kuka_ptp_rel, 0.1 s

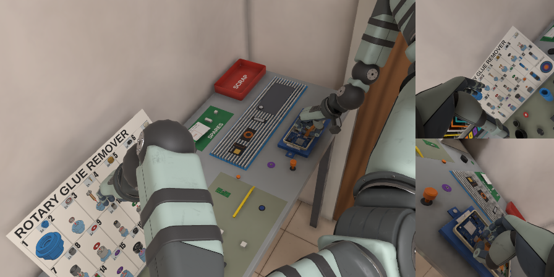R joints 118 58 -3 134 -17 48 -69, 353 -293 30, 2 0 -100, 100 -2 2, 4, tips 15 27 91, 15 51 92, 5 36 62, -8 34 55. L joints 147 62 56 121 72 0 -34, 468 293 325, 0 0 -100, -100 0 0, 81, tips 13 10 103, 18 -89 104, 3 -89 105, -11 -90 102. Torso joints 820. Base. Camera 90 513 879, 45 -54 -71, -83 -54 -11

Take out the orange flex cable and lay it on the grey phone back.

R: PTP_REL {A1 -1.28, A2 -0.11, A3 0.65, A4 -0.57, A5 -0.66, A6 0.05, A7 -0.34}
R: GRIP(3.3)
